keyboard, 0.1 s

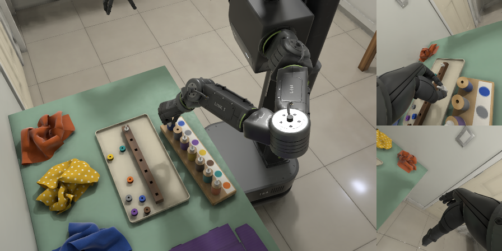R -247 817 1170, 0 100 0, -96 0 -29, 81, tips 13 -10 103, 18 89 104, 3 90 105, -11 90 102, -24 88 86. L -59 944 744, -1 100 0, 99 1 -14, 4, tips 12 -28 104, 13 -52 105, 6 -38 53, -9 -34 48, -18 -34 43. Base. Camera 1065, 0 79 61, 100 0 0

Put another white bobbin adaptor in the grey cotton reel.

L> d4 f3 e1 x4 ring 0 -1 -1
